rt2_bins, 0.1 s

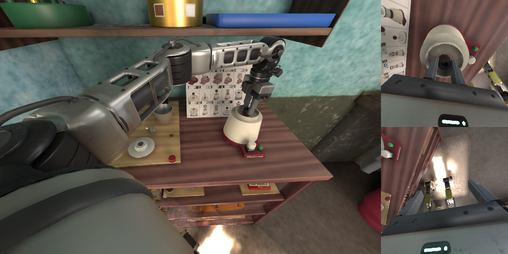R 377 -145 257, 0 0 -100, 0 -100 0, 110. L 582 168 149, 0 0 -100, -61 -79 0, 29. Head 42 42. Camera 103 56 435, 56 50 -66, 66 -75 0

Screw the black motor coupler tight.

0 128 128 128 128 128 128 0 128 128 127 128 128 128 212 128 128
